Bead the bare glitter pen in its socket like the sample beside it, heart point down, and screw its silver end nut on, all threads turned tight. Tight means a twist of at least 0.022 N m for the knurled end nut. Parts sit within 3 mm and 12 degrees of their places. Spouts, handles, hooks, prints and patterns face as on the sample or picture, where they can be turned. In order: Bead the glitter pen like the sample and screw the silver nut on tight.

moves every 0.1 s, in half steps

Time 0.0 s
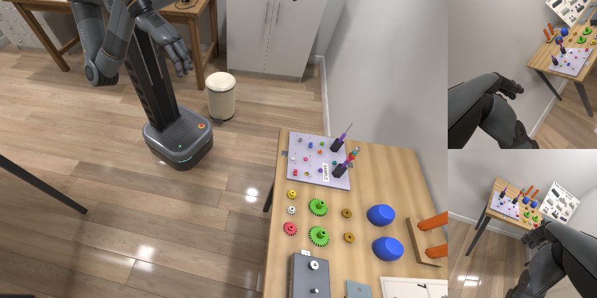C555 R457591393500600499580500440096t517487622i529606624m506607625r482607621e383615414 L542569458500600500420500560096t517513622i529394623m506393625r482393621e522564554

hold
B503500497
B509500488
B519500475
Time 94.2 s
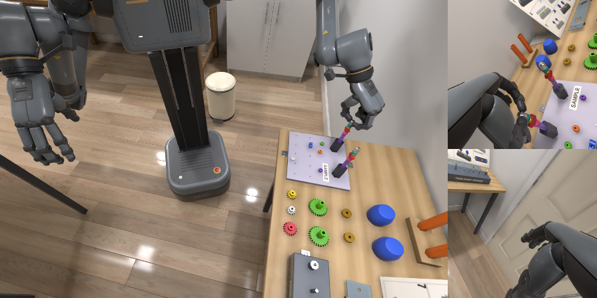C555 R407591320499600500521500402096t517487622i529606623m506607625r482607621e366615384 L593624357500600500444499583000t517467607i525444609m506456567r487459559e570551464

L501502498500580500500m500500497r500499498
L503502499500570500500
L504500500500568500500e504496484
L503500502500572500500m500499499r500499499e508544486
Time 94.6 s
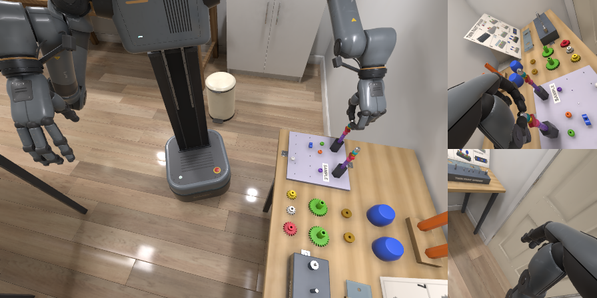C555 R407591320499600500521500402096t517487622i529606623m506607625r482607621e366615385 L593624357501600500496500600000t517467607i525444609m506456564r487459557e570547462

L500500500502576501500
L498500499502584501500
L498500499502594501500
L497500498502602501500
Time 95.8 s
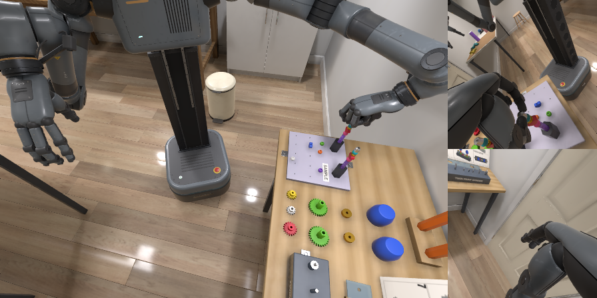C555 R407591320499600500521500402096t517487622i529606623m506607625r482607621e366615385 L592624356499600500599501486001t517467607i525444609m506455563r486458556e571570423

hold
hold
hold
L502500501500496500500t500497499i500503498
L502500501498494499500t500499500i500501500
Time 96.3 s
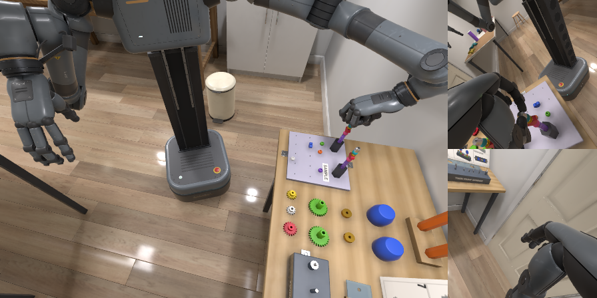C555 R407591320499600500521500402096t517487622i529606624m506607625r482607621e366615385 L592624356500600500599500486001t517467607i525444609m506455563r486458556e571570423

L502498501498490499500t500501500i500499500
L500496500500486500500t500502500i500498500
L500488500500482500500t500503500i500497500
L499478497500480500500t500503500i500497500
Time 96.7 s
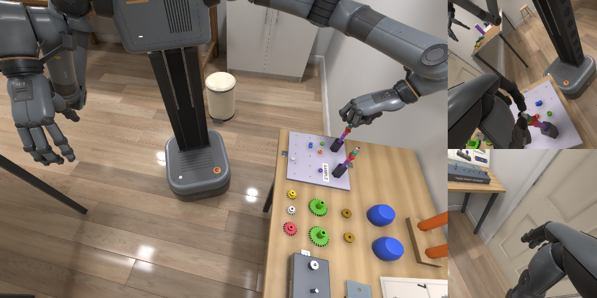C555 R407591320499600500521500402096t517487622i529606624m506607625r482607621e366615385 L593623356500600500600500494003t517468607i525442610m506455563r486458556e571569426

L501466498500476500500t500508501i501490500m500501504r500501504
L500460500500476500500t501506501m500502507r500502506
L500464500500482500500t501504500i501494499m500501508r500502508
L500476500500490500500m500500507
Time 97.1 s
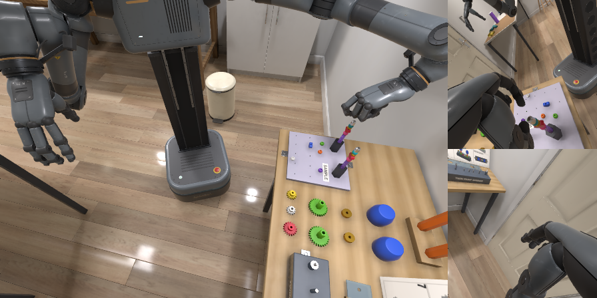C555 R407591320499600500521500402096t517487622i529606623m506607625r482607621e366615385 L593616356500600500599500511014t517475608i526433610m506456568r487459561e573566430

Lm500500505r500500504
L500498500
Lm500500502r500500502
hold
hold
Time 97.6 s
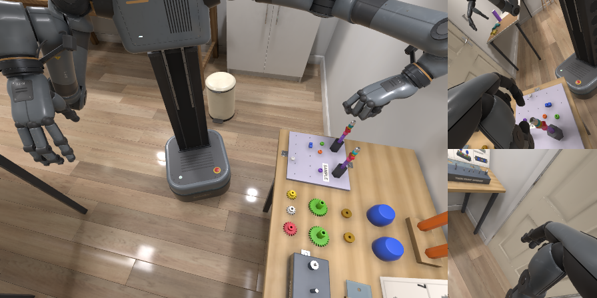C555 R407591320499600500521500402096t517487622i529606623m506607625r482607621e366615385 L593614356500600500599500514014t518475608i526433609m506456575r487460567e573565431

Lt499502504i500496506m500500505
Lt499512512i501484514m500495522
Lt499526515i502470515m500472543
Lt500534510i503470509m500448543
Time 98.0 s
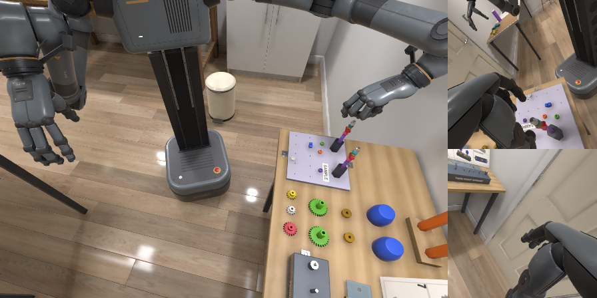C555 R407591320499600500521500402096t517487622i529606624m506607625r482607621e366615385 L593614356500600500599500514035t516486619i527417623m506452597r487460567e573565431

Li502477501m500447528
Lm500461508
Lt500505499m500480501
Lm500491499
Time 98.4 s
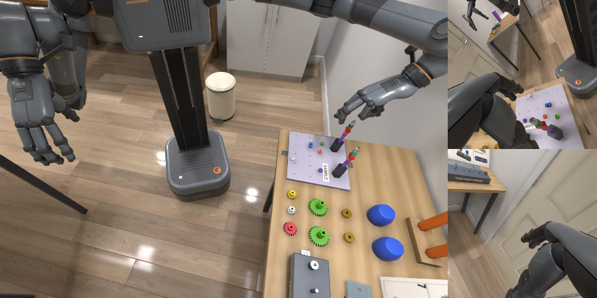C555 R407591320499600500521500402096t517487622i529606623m506607625r482607621e366615385 L593614356500600500599500514096t517512622i529394623m506397625r487460567e573565431

hold
L499500502500498500500t500498501i500502501m500502500
L499500506500486500500t500492501i499508501m500509500
L501498510500472500500t500489501i499511501m500513500
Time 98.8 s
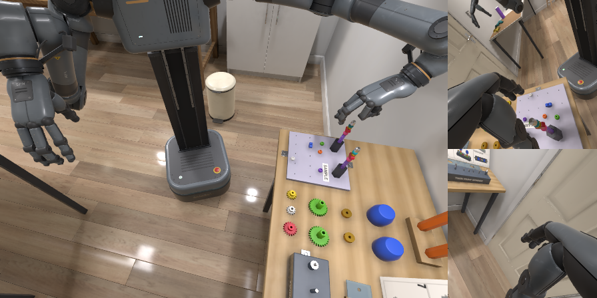C555 R407591320499600500521500402096t517487622i529606623m506607625r482607621e366615385 L593614356500600500598500518096t517511622i529397624m506396625r487460567e573565433

L501498510500456500500t500487501i499512500m500512500e505472553
L499498506500444500500i499511500m500512500
L497500501498432499500i499512500m500512500
L496500500498426499500i499513500m500512500
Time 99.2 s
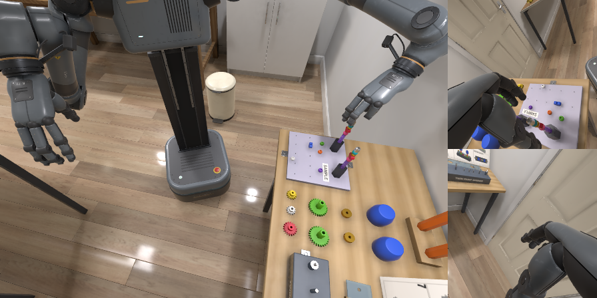C555 R408591320499600500522500402096t517487622i529606624m506607625r482607621e366615385 L593614358501600500579499561066t517497625i527414625m506414625r487460567e574558445

L496498500499432502500t500498498i499512500m500512500e490424554
L496498500499440502500t500492499i499512500m500512500e488426539
L495502497500442500500t500489500i499512500m500512500e488466542
L497504498500434500500t500488500i499512500m500512500e489500553
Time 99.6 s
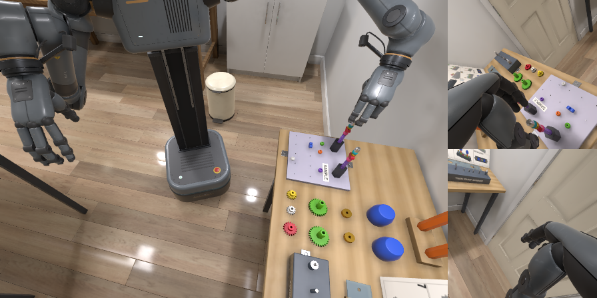C555 R407591320499600500521500402096t517487622i529606624m506607625r482607621e366615385 L592614358500600501543499591044t517489624i526429625m506428625r487460567e571545455

L500502500498426499500t500488500i500505500m500505500
L502500501498424499500t500489500i500505500m500505500
L498500499500424500500t500489500e490502534
L497502498500426500500t500499500i500502500m500501500e493526533
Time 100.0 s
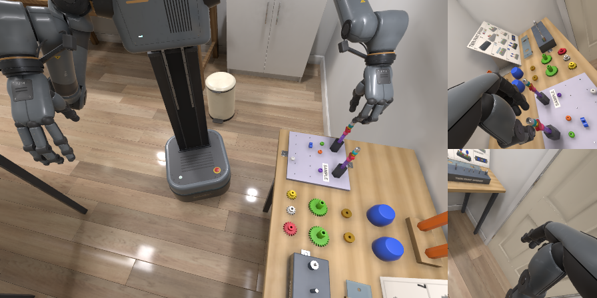C555 R407591320499600500521500402096t517487622i529606623m506607625r482607621e366615385 L592614358500600501488499599025t517476624i525435625m506435625r487460567e569545465

L499504497498424499500t500497499i500503499m500504499r500500499e497532517
L502506497498422499500t500496500i500500499m500501500r500500501
L502508497498422499500t500497500i500501500r500499500
L500508496501420498500t500494499i500502500m500501499r500500499
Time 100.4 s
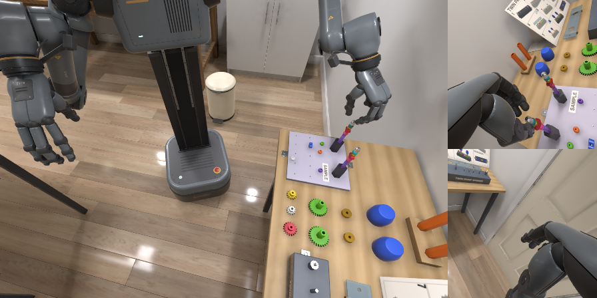C555 R408591320499600500521500402096t517487622i529606624m506607625r482607621e366615385 L592615357499600500442500582021t517474624i525436624m506436624r487460567e569548466

L500508496501420498500t500497500i500499501m500499500r500500499
L500508496500422500500t500497500i500499500m500501500
L502508497498422499500t500500501m500499501r500500501e486384394
L505506498498420499500e463366369
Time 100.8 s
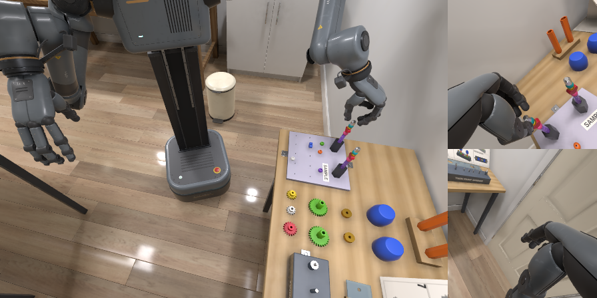C555 R408591320499600500521500402096t517487622i529606623m506607625r482607621e366615385 L592617356500600500407500536018t517471623i525436624m506436624r487460566e569533450

L503508499500418500500
L498508495500420500500e455446383
L498510495500424500500e465482403
L499510497500436500500e473496425
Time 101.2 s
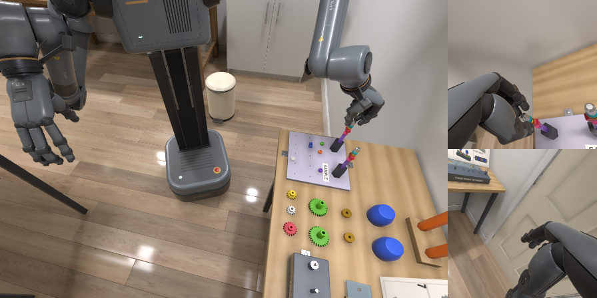C555 R407591320499600500521500402096t517487622i529606624m506607625r482607621e366615384 L593619356500600500402500478019t517471624i525436624m506436625r487460567e560518425

L498506499500454500500
L498502499500474500500
hold
hold
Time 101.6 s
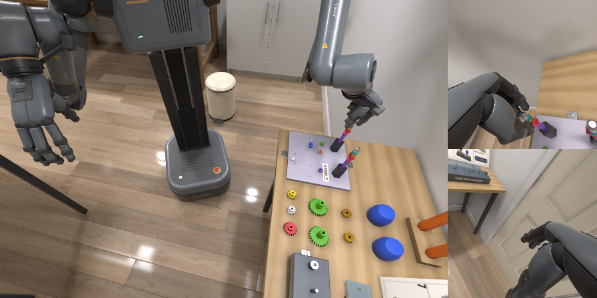C555 R407591320499600500521500402096t517487622i529606624m506607625r482607621e366615384 L592620356500600500410500457019t517471624i525436624m506436625r487460567e558518418

hold
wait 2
L500498500500502500500t500494500i500504500m500505500
L500498500500506500500
L500500500500508500500t500494500i500504500m500506500
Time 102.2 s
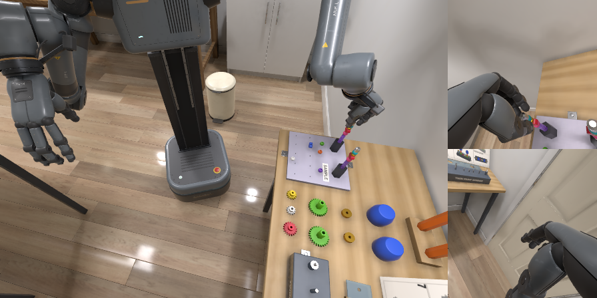C555 R407591320499600500521500402096t517487622i529606623m506607625r482607621e366615384 L593620356500600500409500458013t517468624i525438624m506439625r487460567e558518418

L499500502500512500500t500494499i500504500m500500499
L500500500500524500500t500494499i500504500
L500500500500536500500i500504500
L501498503500554500500t500501500i500505500
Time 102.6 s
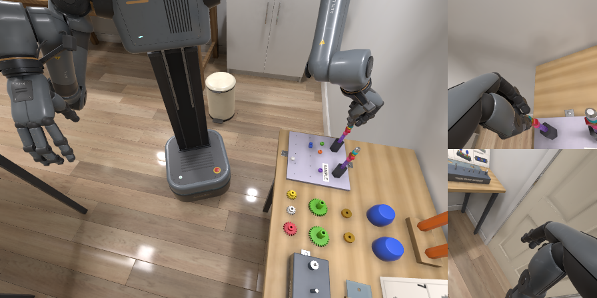C555 R407591320499600500521500402096t517487622i529606623m506607625r482607621e366615384 L593620356500600500404500471006t517463623i525442625m506438624r487460567e560518423

L500498504500572500500t500501500i500502500
L499500506500584500500t501495498i500502499m500503499r500500499
L497502505499594502500t501488496i500504498m500505498r500500497
L495504502499602502500t502484494i500506497m500507497e537630644
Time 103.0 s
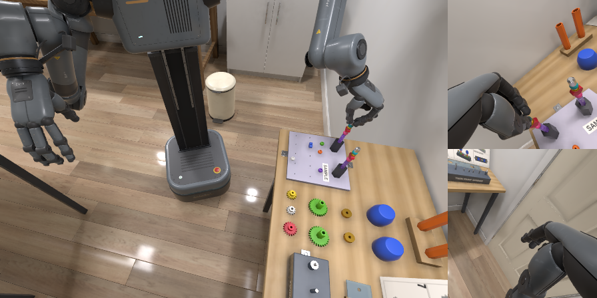C555 R407591320499600500521500402096t517487622i529606623m506607625r482607621e366615384 L592619356500600501403500525004t517462623i524445624m506439624r487460566e569530446

L496504503499604502500t501487495r500500497
L504500509500596500500t500489496m500508497r500500497e495566584
L503500506500586500500i500502499r500500497
L503502504500580500500r500500497
